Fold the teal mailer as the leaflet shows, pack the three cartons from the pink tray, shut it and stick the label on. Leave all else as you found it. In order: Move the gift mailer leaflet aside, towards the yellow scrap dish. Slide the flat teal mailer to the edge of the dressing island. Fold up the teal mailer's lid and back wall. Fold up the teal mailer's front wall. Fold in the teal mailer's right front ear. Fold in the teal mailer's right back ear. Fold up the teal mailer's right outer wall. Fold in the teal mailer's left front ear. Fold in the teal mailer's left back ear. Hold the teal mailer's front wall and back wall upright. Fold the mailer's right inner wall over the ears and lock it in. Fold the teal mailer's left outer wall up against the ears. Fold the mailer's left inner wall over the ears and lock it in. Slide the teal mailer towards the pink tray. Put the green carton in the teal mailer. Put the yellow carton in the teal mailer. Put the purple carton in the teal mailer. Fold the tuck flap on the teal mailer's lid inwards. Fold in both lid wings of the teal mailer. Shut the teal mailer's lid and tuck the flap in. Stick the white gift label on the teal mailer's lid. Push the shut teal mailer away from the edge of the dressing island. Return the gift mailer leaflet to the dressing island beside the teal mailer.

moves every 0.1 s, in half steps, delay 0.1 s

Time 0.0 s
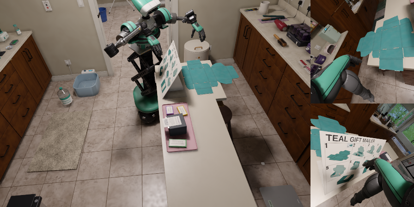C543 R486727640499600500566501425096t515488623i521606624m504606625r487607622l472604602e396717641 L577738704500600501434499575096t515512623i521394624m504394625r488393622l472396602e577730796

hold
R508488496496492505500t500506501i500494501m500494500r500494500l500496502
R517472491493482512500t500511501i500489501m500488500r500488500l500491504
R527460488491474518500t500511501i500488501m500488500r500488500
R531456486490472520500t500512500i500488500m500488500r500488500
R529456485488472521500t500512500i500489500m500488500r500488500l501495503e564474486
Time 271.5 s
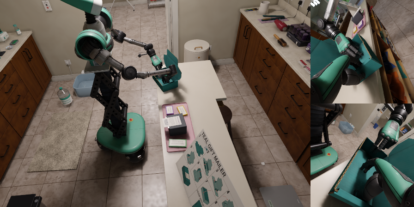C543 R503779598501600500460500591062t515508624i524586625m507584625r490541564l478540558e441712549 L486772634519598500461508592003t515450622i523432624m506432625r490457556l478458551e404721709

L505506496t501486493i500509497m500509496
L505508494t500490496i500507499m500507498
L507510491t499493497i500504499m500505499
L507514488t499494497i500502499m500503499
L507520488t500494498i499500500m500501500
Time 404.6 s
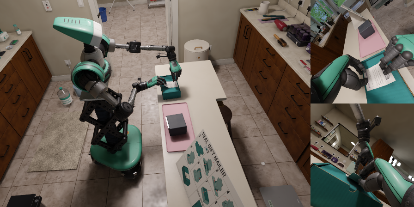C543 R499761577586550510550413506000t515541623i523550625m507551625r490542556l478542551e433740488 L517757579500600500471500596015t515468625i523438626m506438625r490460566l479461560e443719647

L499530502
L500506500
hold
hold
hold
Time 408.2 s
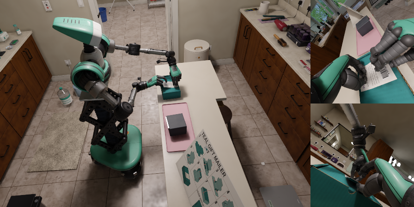C543 R499759577586550510549413506027t515523624i523565625m507564625r490540562l479539555e433740487 L518763579501600499471501596009t516464623i523441625m506440624r490460566l479461559e442722646

Lm500493503
R502500501t500500499r500500502l501500502 Lt498513503i502489503
R500500500t500502500l501500501 Lt498514502
R497500500r500500501 Lt498515502i502488502
R496500499t500503500 L499526504m501493502
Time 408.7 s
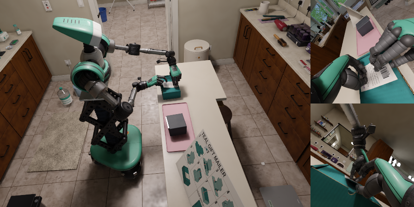C543 R499759577586550510549413506027t515523624i523565625m507565625r490540565l479539559e433740487 L518763579501600499471501596011t516466624i523441625m506439625r490460566l479461559e442722646

R493500499 Lt498514502i502488501
R491500498t500503500 Lt498512502
R490500500 Lm500495502
hold
Rt500502500 Li500498501
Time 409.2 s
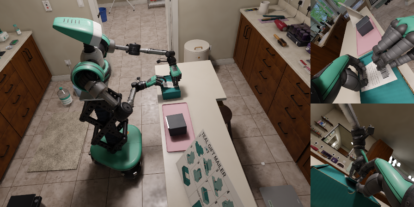C543 R497759577586550510549413506024t515526624i523565625m507565625r490540566l479539560e433740487 L517763579501600500471501596022t515470625i525431626m506436625r490460566l479461559e442721646

Rt500503500 Lt498510501i500500501m500497502
Lt498509501i500501501
Li500502500
Lt499506501i500502500
R504504501 Lt499504502i499503500m500498502
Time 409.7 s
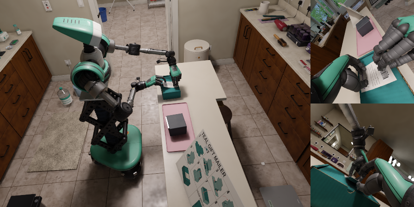C543 R497759577586550510549413506021t516529624i523565625m507565625r490540566l479539560e433740487 L517763578501600499471501596023t514473625i525433627m506437626r490460566l479461559e442722646

R506504502 Lt499504501i499504499
Lt499503501i499505499m501498501
Lt499503500
Lt499502500
L499526507t499501500m500499501
